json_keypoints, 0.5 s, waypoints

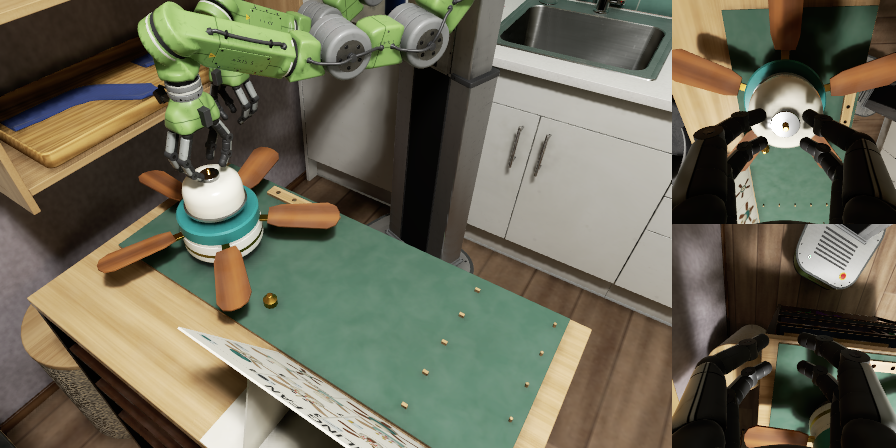R 463 -156 138, -1 0 -100, -45 89 0, 31, tips 18 -24 146, 18 23 146, -18 23 146, -18 -23 146. L 655 107 224, 0 0 -100, -96 -27 0, 39, tips 19 28 147, 18 -28 146, -18 -27 146, -18 28 147. Base. Camera 888 878 786, -41 -59 -69, -81 59 -3
{"right": {"points": [463.3, -155.8, 257.7, 474.2, -178.5, 137.6, 451.2, -132.9, 137.8], "thumb": [18.2, -23.8, 146.3], "index": [18.4, 23.3, 146.1], "middle": [-18.4, 23.1, 146.1], "ring": [-18.4, -23.0, 146.1]}, "left": {"points": [654.6, 106.8, 343.6, 626.0, 98.7, 223.6, 683.2, 114.6, 223.6], "thumb": [18.8, 27.7, 146.5], "index": [18.4, -27.7, 146.4], "middle": [-18.4, -27.3, 146.5], "ring": [-18.4, 27.6, 146.5]}, "base": [0.0, 0.0, 0.000]}

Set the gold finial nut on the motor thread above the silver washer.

{"right": {"points": [462.9, -155.6, 257.9, 473.7, -178.3, 137.9, 450.9, -133.1, 137.9], "thumb": [18.2, -23.9, 146.2], "index": [18.4, 23.4, 146.1], "middle": [-18.4, 22.8, 146.2], "ring": [-18.4, -23.1, 146.0]}, "left": {"points": [635.3, 150.0, 381.9, 625.6, 151.5, 261.9, 645.3, 147.9, 261.9], "thumb": [18.8, 12.0, 142.4], "index": [18.4, -7.5, 140.8], "middle": [-18.4, -6.7, 140.9], "ring": [-18.4, 6.9, 140.9]}, "base": [0.4, 0.6, 0.000]}
